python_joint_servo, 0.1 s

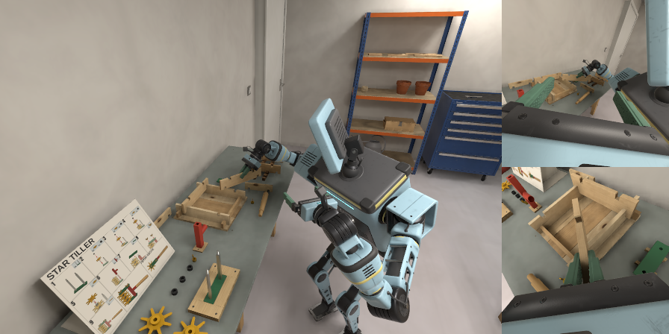R joints -15 54 75 129 -97 73 0, 374 -535 147, 74 5 -67, 8 -100 1, 13. L joints 100 28 -23 102 -56 72 -26, 453 69 407, -18 -98 -7, -98 19 -3, 110. Torso joints 341. Base. Camera 977 642 927, -43 -76 -48, -87 50 -1
right.servo_j([-0.266, 0.942, 1.306, 2.255, -1.691, 1.282, 0.002])
right.gripper.move(0.013)
left.servo_j([1.748, 0.484, -0.406, 1.780, -0.976, 1.254, -0.460])
left.gripper.move(0.110)
torso.move(0.341)
base.move(0.000, 0.000, 0.000)

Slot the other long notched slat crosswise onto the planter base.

right.servo_j([-0.233, 1.060, 1.221, 2.185, -1.605, 1.233, -0.086])
right.gripper.move(0.000)
